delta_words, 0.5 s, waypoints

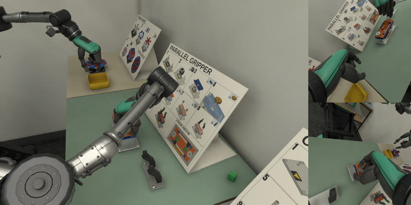R -76 431 492, -1 100 1, -90 -1 44, 13, tips 19 28 124, 15 68 126, 7 44 74, -10 40 66, -21 39 59. L -255 360 800, 1 100 0, -98 1 19, 20, tips 15 -22 124, 15 -71 125, 6 -43 74, -9 -40 66, -21 -39 59. Base. Camera 1342, 1 55 84, 100 -2 0

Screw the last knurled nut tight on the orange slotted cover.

R right 7 away 23 tipaway 0 open 3t496497501i500499499m500500500l500500500 L right 0 close 1t500500500i500500500m500500499r500500499l500500500 B500500500
